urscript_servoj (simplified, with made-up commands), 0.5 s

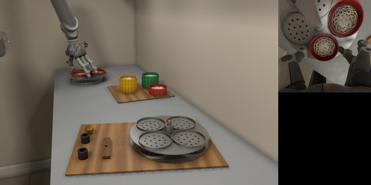R joints -39 44 -5 113 11 16 75, 500 310 75, 14 11 -98, 54 -84 -1, 92, tips 0 -61 176, 30 109 169, 0 55 178, -30 109 169. Torso joints 917. Base. Camera 277 -1125 434, 37 87 -33, 92 -39 -1
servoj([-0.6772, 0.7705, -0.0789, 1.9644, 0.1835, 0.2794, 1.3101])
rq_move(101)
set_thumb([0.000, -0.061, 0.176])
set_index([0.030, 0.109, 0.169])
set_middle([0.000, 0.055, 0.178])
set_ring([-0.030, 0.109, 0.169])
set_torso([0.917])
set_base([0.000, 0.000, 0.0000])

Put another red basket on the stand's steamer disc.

servoj([-0.6791, 0.7611, -0.0819, 1.9670, 0.1813, 0.2878, 1.3082])
rq_move(78)
set_thumb([0.000, -0.066, 0.176])
set_index([0.030, 0.120, 0.161])
set_middle([0.000, 0.063, 0.178])
set_ring([-0.030, 0.120, 0.161])
set_base([0.000, 0.000, -0.0001])
